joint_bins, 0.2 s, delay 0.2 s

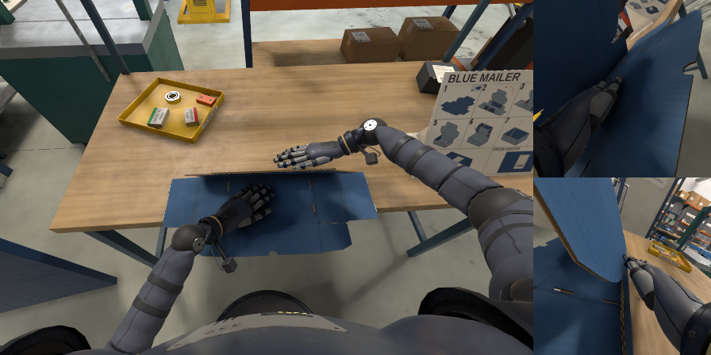R joints 43 42 -58 74 117 -66 -67, 494 -161 831, -24 34 -91, 24 93 28, 27, tips 53 105 74, 27 142 99, 4 153 102, -18 145 98, -40 123 86. L joints -12 13 -25 112 33 -42 -31, 398 18 773, 24 -26 -93, -62 70 -36, 30, tips 56 -104 74, 27 -143 97, 4 -154 101, -18 -145 98, -40 -123 86. Torso joints 730. Base. Head -5 57. Camera 119 -7 1428, 54 -5 -84, -9 -100 0

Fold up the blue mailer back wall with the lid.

131 119 133 112 123 128 103 84 128 128 128 128 128 128 128 128 128 128 128 128 128 128 128 128 128 128 128 128 128 128 39 128 128 128 128 128 128 128 128 128 128 128 128 128 128 128 128 128 128 128 128 128
